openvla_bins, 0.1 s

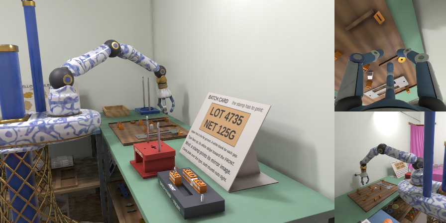R -1 -2 1782, 17 95 25, 77 3 -63, 35, tips 0 -26 147, 22 13 147, -21 12 146. Base. Camera 422, -3 -98 -18

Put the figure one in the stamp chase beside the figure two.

128 128 145 127 123 126 62 128 128 128 128 128 128 128 128 128 128 128 128
